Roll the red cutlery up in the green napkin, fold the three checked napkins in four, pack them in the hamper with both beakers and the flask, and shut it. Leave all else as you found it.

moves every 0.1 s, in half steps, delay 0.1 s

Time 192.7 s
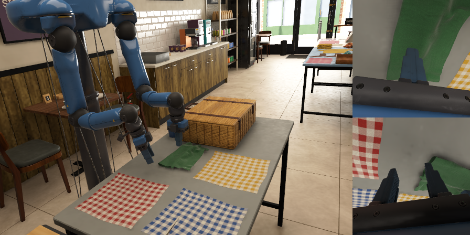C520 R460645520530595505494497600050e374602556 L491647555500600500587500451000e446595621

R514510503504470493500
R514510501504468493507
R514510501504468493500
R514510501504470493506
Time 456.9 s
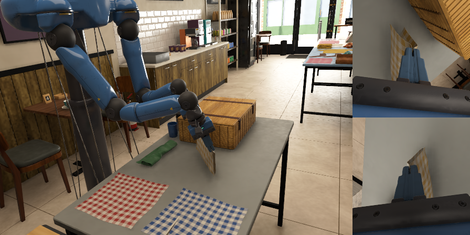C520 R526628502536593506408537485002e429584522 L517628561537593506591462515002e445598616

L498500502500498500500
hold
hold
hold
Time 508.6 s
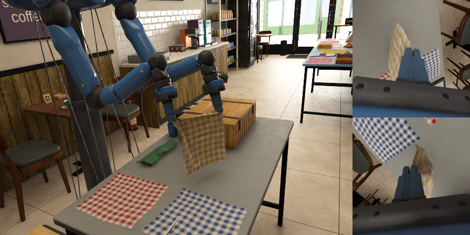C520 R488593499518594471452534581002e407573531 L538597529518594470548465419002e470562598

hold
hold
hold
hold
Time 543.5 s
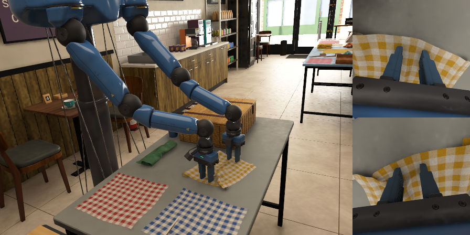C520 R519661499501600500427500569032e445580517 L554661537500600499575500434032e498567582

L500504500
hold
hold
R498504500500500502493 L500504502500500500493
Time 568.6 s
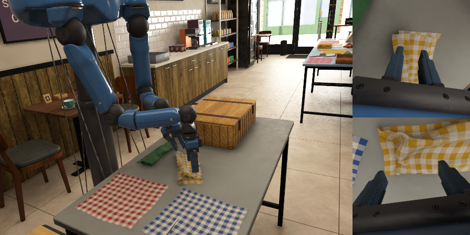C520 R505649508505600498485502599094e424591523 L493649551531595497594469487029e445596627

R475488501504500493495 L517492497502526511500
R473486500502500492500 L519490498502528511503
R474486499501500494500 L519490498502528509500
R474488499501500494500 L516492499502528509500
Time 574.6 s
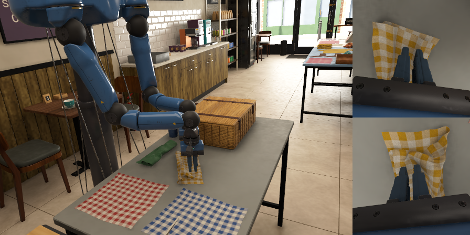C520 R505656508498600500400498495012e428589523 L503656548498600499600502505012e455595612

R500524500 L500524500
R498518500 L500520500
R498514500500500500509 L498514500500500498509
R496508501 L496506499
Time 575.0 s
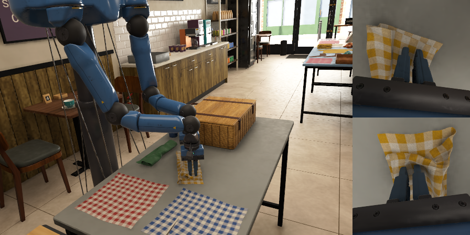C520 R505661508498600500400498495012e428589523 L503661548498600499600502505012e455595611

R492502500500500500518 L492502500500500500518
R488502499 L487502501
R488502499500500500524 L487502501500500502521
R490502500 L490502500
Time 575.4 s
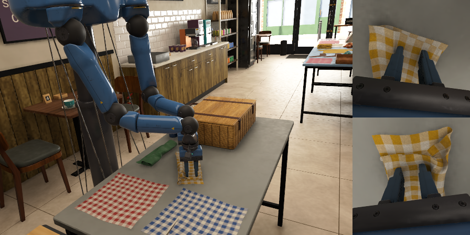C520 R503661508498600500400498495036e427590523 L501661548499600499600501505036e455595612

R490502498500500500509 L490502498500500500509
R490502498 L490502500
R490502500500500502509 L490502500500500502509
R488502499 L488502499
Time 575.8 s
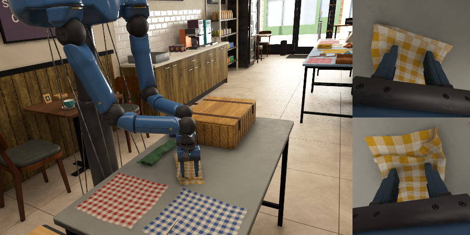C520 R501661508499600500400499495055e424591523 L499661548499600499600501505055e454595613

R488502499500500500509 L488502499500500500509
R488502499 L487502501
R488502499500500502509 L489502502500500502510
R488500499 L490502500
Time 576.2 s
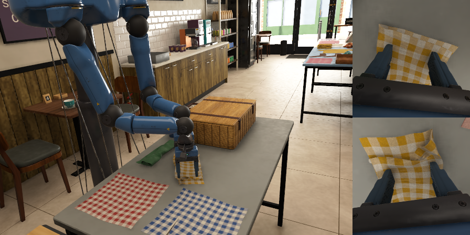C520 R499661508499600500400499495073e422592523 L497661548499600499600501505073e453595614

R490502500502500500509 L490502500500500502509
R490502500 L488502499
R490500500500500502509 L488502499500500502509
R488500499 L488502499
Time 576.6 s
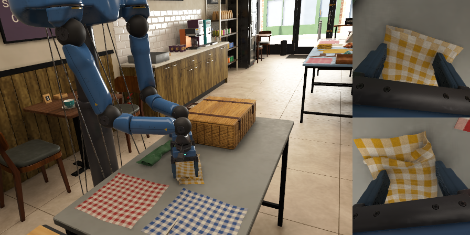C520 R496661508499600500400499495091e420592524 L495661548499600499600501505092e452595615

R490502500 L490502500
R492502500 L492502500
L494502501
hold
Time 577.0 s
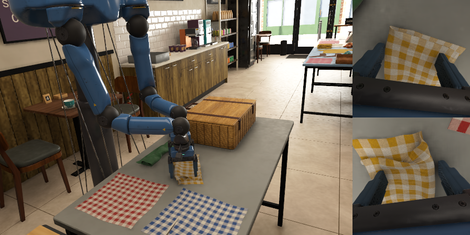C520 R495661508499600500400499495094e418593524 L493661548499600499600501505094e451596616

hold
hold
R498490500 L498492502
R498480500 L498480502
R500472500500502500500 L500472498500502500500
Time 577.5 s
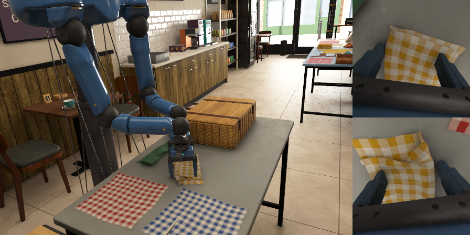C520 R494660508499600500400499495094e417593524 L492661548499600499600501505094e451596616

R500470500502506500500 L504470499500506500500
R498472502502516498500 L509472498498516502500
R495474503505524497500 L513476495496524501500
R493480503504530499500 L518480494496530501500
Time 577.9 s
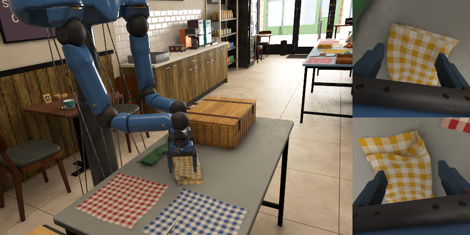C520 R494654508499600501400499502094e417593524 L493655547498600498600502499094e451596616

R495486503504532499500 L518484494496532501500
R495488503505532497500 L518488494494532501500
R495488503505532497500 L518488494494532501500
R495488505505532497500 L518488494494532501500
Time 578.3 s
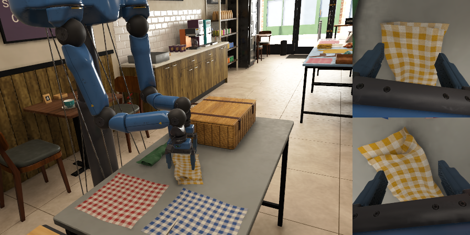C520 R493650509502600505404501528094e413594524 L498651546496600494596502472094e453595614

R493490505507532497497 L518488494494532501497
R493490505507532497500 L518488494496532501500
R495490505504532499500 L516488491496532501496
R494490507504532499500 L515490489496532501500
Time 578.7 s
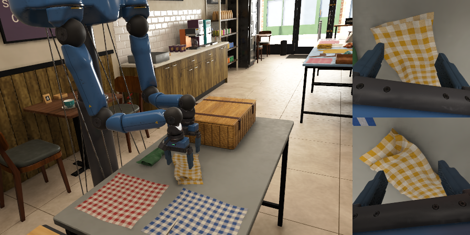C520 R492648509505600508412501548094e411594525 L501648544494599492588501452094e455595612

R494490509505532497500 L515492489496532501500
R492492509503532497500 L515492487496532501500
R492494510503530497500 L514494484498532502500
R491496512503530497500 L512494482497532503500
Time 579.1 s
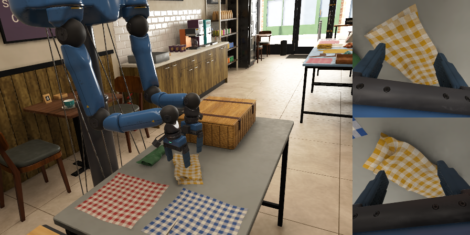C520 R490646511509599509427501569091e407595526 L505646542491599490573500432090e459594609

R493496515503532497497 L510494482497532503497
R492498517502532498500 L510496480498532502500
R492498519502532498500 L511498478498532502500
R490498520501532496500 L509498477498532502500
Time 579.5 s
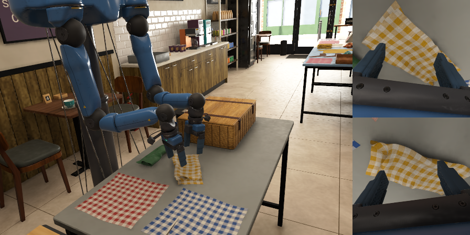C520 R488645514514599508446501584091e403596527 L507645538486599491553500415090e463592603

R490498520501532496500 L509498475500530502500
R490500520502532498500 L507500475500532502500
R492500521502532498497 L507498475498532502500
R492500521501532496500 L509498475497532503500
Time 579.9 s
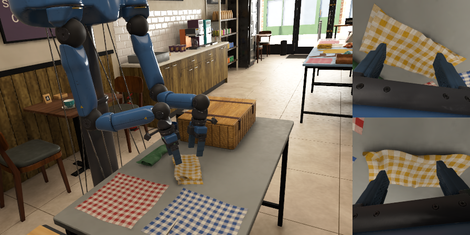C520 R486645519517598505469501595088e398596528 L509645532483598494531500405087e468589597

R490500520501532496500 L509500475499532504497
R490500518502528498500 L508500479500526502500
R493500513502520498500 L505498485498520500500
R496498507500512498500 L502498492498512500500
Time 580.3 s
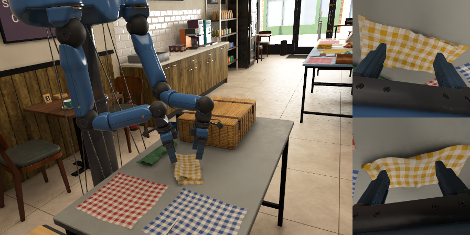C520 R484645523520598501492500600085e393596529 L511645527479598498508500400084e473586590

L501500496500504500500
hold
hold
hold
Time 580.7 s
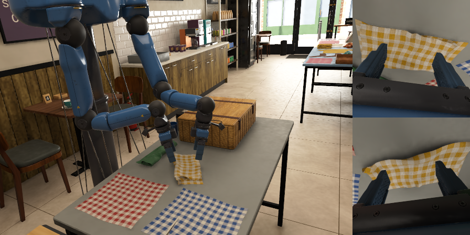C520 R484645524521598501497500600085e392596529 L512645526479598499503499400084e474585589

R500500500
hold
R500500500
hold
R500500500500500500497
R504508501 L498506500
R506516499500500502496 L496516499500500500496
R510522500 L495524497500502498500
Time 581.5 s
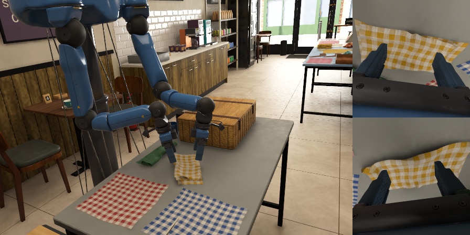C520 R485647524520598500497500600081e393596529 L511647526479598499503499400084e474585589

R512524501500502500497 L495526497500502498493
R512526501500502500500 L495528497500502498500
R510526500500502502500 L495528497
R510526500 L495524497
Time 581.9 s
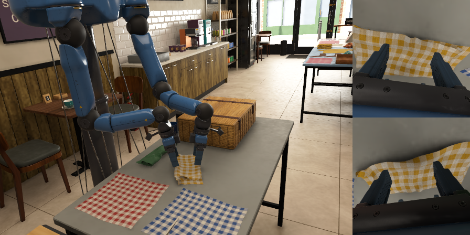C520 R487652524520598500498500600078e395596529 L510653525481598499501500400077e473585588

R508524500 L496522499498502500500
R504520499 L498520500
R502518500500502500500 L498518500
R500516500 L498516500
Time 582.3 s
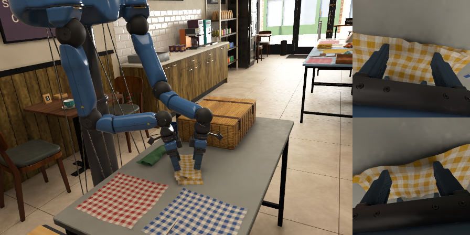C520 R488657524519598500499500600078e397596529 L509657524481598499500499400077e473584588

R500514500 L500514500
R500514500500500500497 L500512500
R500512500 L500510500
L500506500500500498497
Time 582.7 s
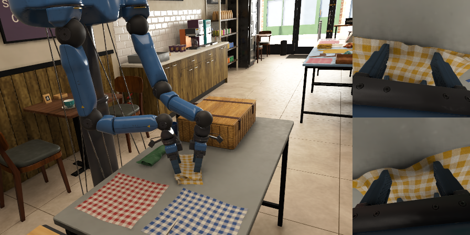C520 R489661524519598500500500600077e398596529 L509661524481598499500499400077e474584587

R498502500500500500496
hold
R500502500500500500503 L500504500500500502496
hold
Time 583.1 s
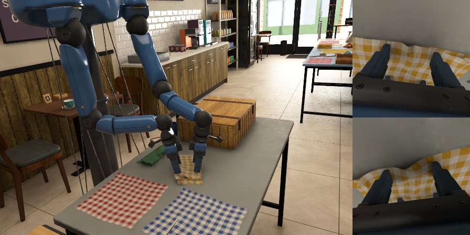C520 R489661524520598500500500600073e398596529 L509661524482598499500499400073e474584587

L500504500500500500503
hold
hold
hold
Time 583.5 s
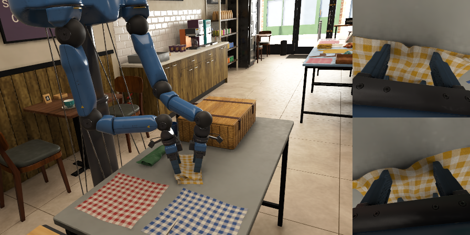C520 R489661524520598500500500600076e398596529 L509661524481598500500500400073e474584586

R500502500500500502492 L500504502498500502492
hold
L500504502500500500500
hold
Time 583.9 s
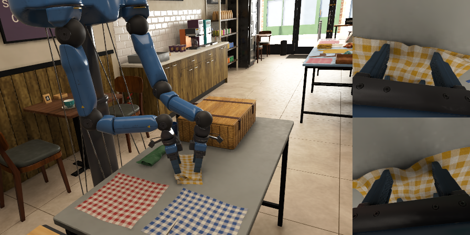C520 R489661524519598500500500600068e398596529 L509661525481598499501499400069e474584587

hold
hold
hold
L500504500
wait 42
R500502500500500500492 L500504500500500500492
hold
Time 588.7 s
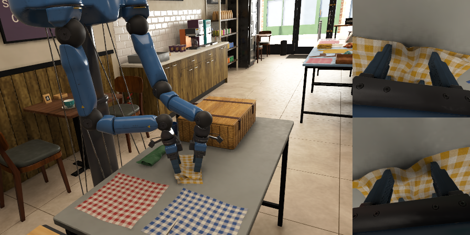C520 R489661524519598500500500600068e398596529 L509661525481598500501500400068e474584587

hold
hold
L500504500498500502497
hold
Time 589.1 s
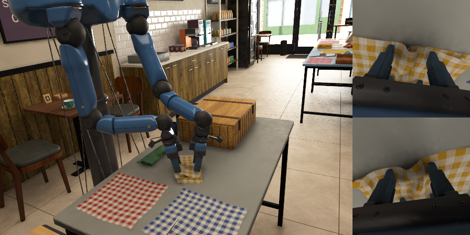C520 R489661524519598500500500600060e398596529 L509661524481598500501500400058e474584587

L500504500500500500500
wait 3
L500504502500500500503
hold
hold
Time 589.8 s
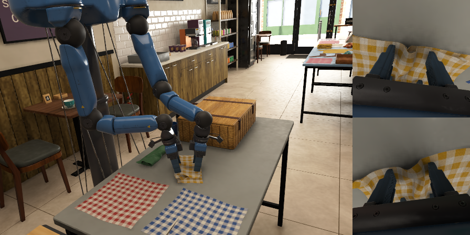C520 R489661524519598500500500600060e398596529 L509661524481598500501500400058e474584587

hold
R500502498500500500497 L500504500498500502497
R500502498500500500490
R500502500500500500490 L500504502500500500500
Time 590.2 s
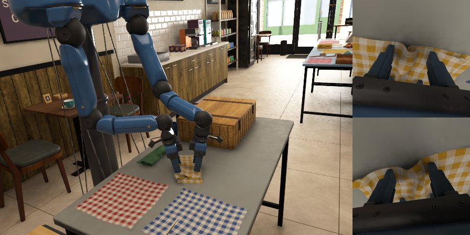C520 R489661524519598500500500600060e398596529 L509661524481598499501499400061e474584587

R500502500500500500490 L500504502500500500509
R500502500500500500505
R500502500500500500509
hold
